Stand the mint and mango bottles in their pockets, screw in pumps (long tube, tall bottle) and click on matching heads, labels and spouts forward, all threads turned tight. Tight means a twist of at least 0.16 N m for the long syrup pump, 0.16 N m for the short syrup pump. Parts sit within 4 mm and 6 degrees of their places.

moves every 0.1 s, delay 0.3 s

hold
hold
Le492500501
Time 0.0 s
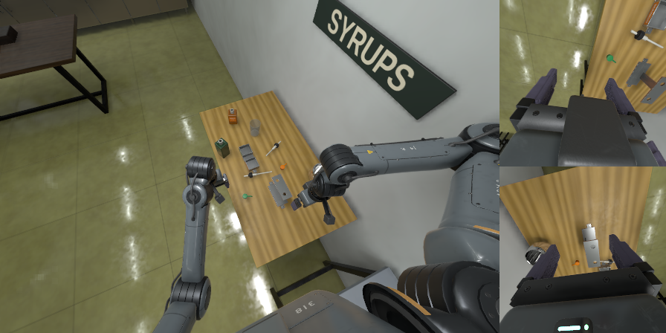C565 R555662289500600500407500463094e624574295 L465667304500600500593500537094e458643219

hold
Le492500501
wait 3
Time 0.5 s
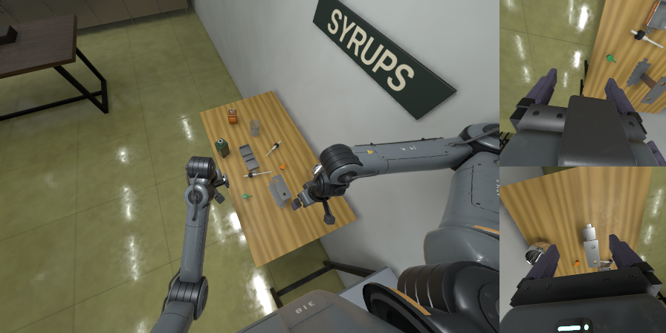C565 R555662289500600500407500463094e624574295 L465667304500600500593500537094e456643219

B500500503
B500500510
B500500520
B500500530
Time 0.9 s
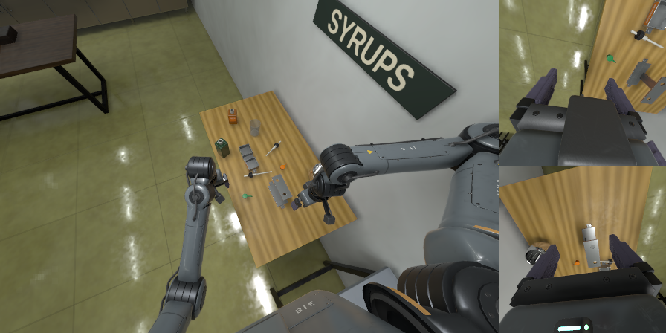C565 R555662289500600500407500463094e624574295 L465667304500600500593500537094e455643220

B500500538
B500500546
B500500554
B500500561
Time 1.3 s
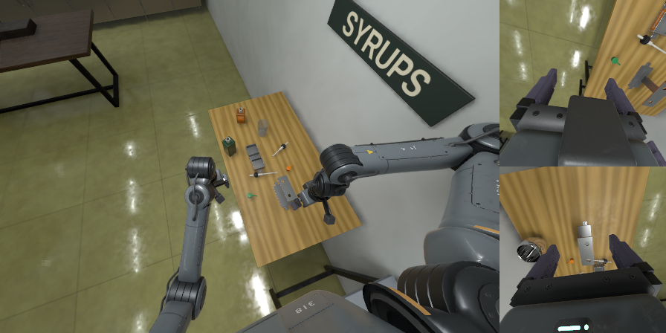C565 R555664288500600500408500460094e625576295 L464669301500600500592500540094e457646217

B500500566
B500500571
B500500575
B500500578
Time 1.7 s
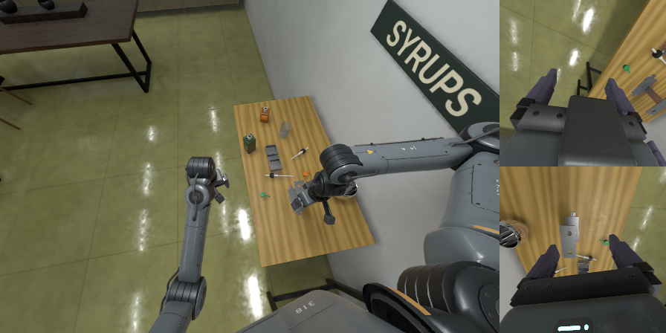C565 R551665287500600500409500459094e623577293 L460670299500600500591500541094e455647215

B500500580
B500500580
B500500579
B500500578
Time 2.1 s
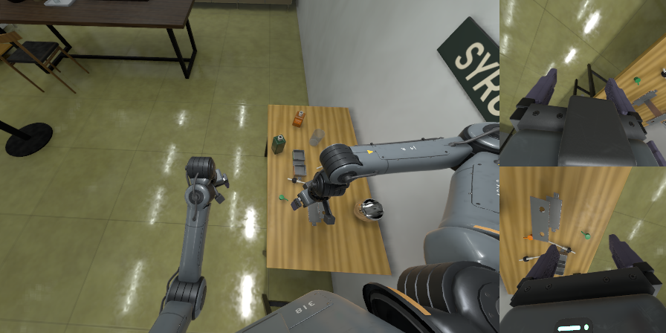C565 R549659292500600500410500456094e618571303 L458664300500600500590500544094e455641215

B500500575
B500500571
B500500566
B500500560
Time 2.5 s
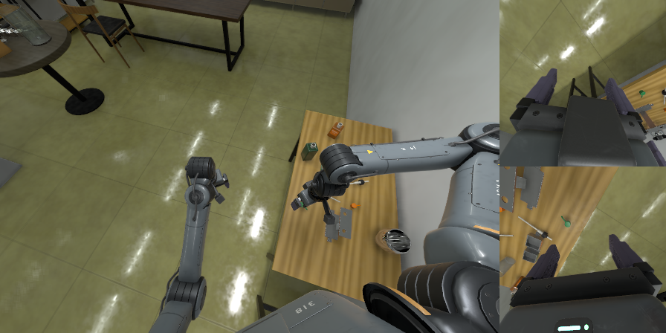C565 R553664288500600500409500459094e625576294 L462669300500600500591500541094e456646216

B500500553
B500500546
B500500538
B500500529
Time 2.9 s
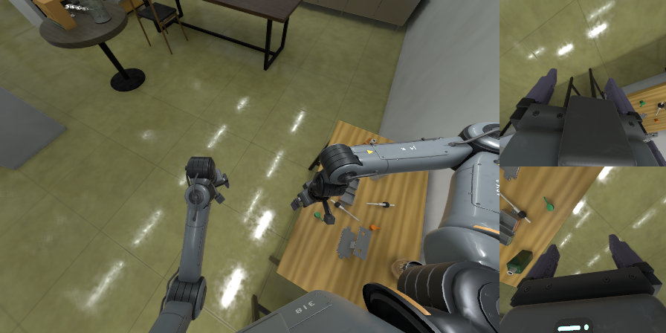C564 R549663291500600500409500459094e618575300 L458667301500600500591500542094e453644216

B500500520
B500500510
hold
hold
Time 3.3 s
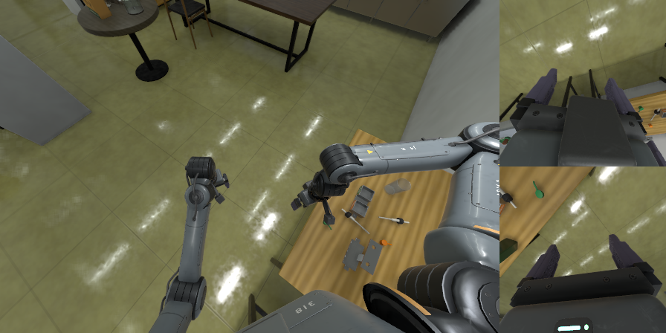C565 R552664287500600500408500462094e622576293 L461669301500600500592500538094e453645217

B500500500
R500501502
R501503506499502500500
R503506511498504500500
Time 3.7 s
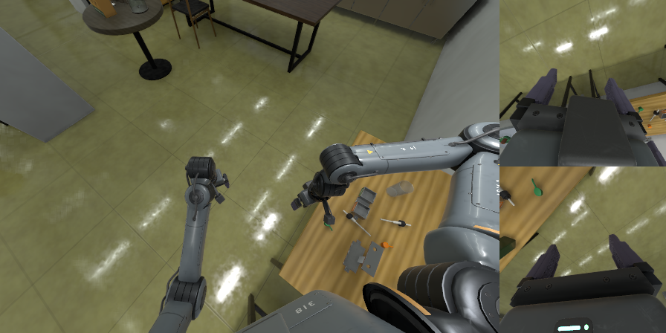C565 R552664287500600500407500462094e622576293 L462669302500600500593500538094e453645217

R506509517498505500500e506505494
R510512523497506500500e507507492
R515514528496508500500e508506491
R520516533497510500500e509505490
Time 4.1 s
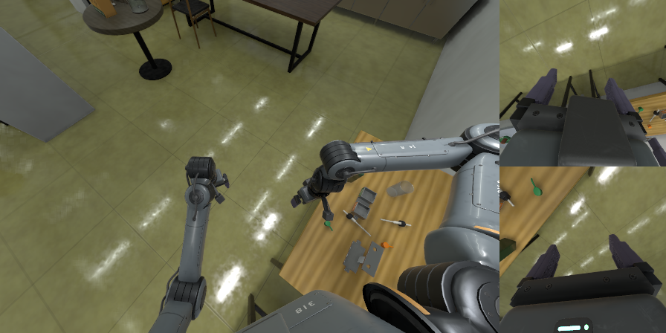C565 R556670295500600498406499466094e625580296 L464672304500600500592500538094e456649219

R527518537497511500500e510505489
R536519539497511501500e511505487
R544518540498512501500e512503486
R554516539499513500500e512500486
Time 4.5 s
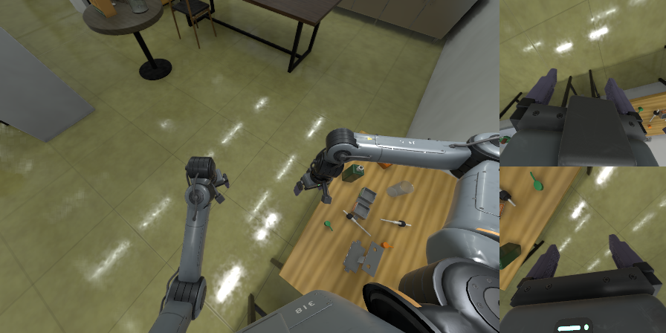C565 R563676307500600493403498478094e628582293 L464672304500600500592500538094e456649219

R561514538500512500500e513500484
R566512534501511500500e512499485
R570509530502511499500e511497485
R572504526503510499500e510496486
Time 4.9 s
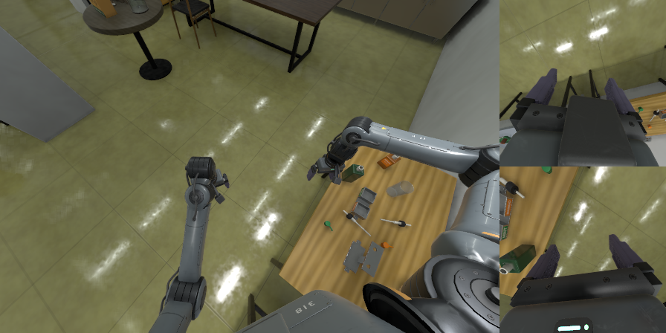C565 R587685326497599490400496498094e634584286 L464672304500600500592500538094e456649219

R571501520504509498500
R565498515504508498500
R557496511504506498500
R548494508504505497500
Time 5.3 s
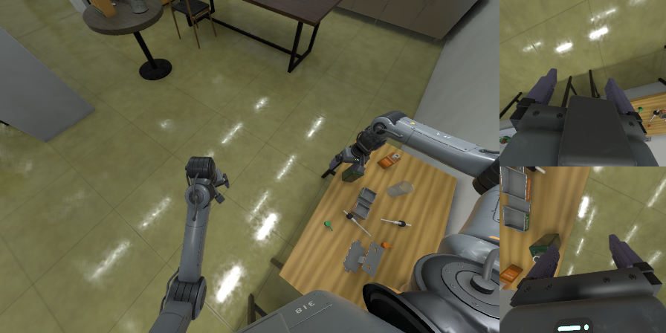C565 R619687338497600494401497514094e639582280 L464672304500600500592500538094e456649219

R537495505503503497500
R525496503502502498500
R512498501
hold
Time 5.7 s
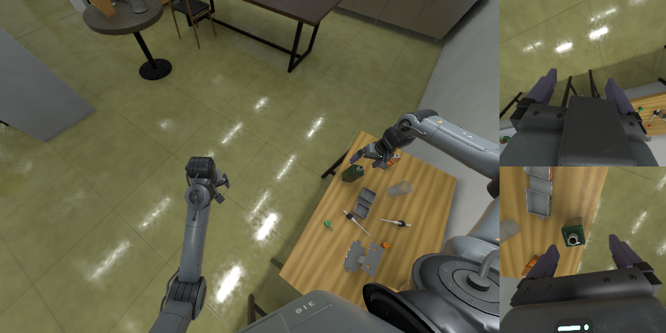C565 R638681337500600499402500522094e638576274 L462669302500600500593500538094e453645217

hold
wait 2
R500510500500500500497
R499520500
R499521500
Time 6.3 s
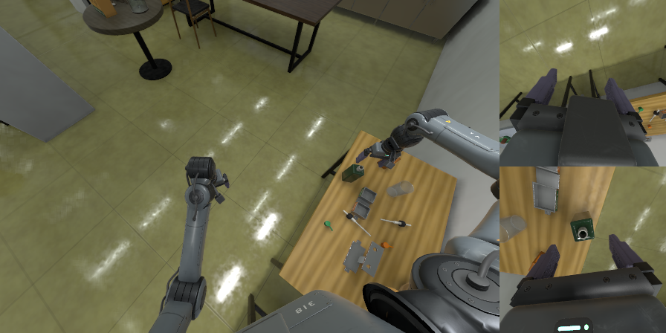C565 R643684342500600500402500522094e641579277 L464672304500600500592500538094e456649219

R500516500
R500511501
R500508500500500500497
hold
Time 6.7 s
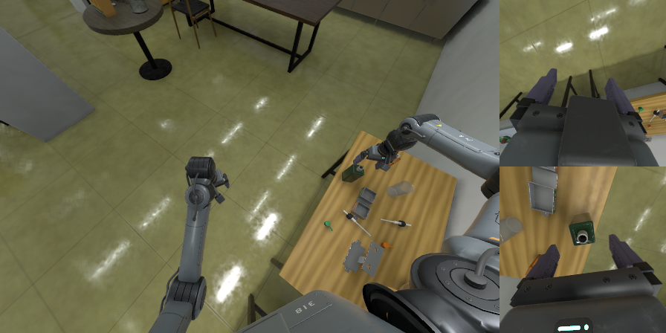C565 R643691342500600500402500522093e639584279 L464672304500600500592500538094e456649219

R500501500500500500497
hold
R500500500500500500497
hold
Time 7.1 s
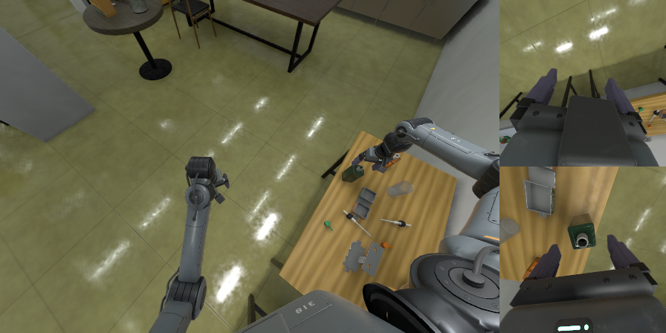C565 R643694342500600500402500522088e638585280 L464672304500600500592500538094e456649219

hold
R500514500
R501530500
R500539499
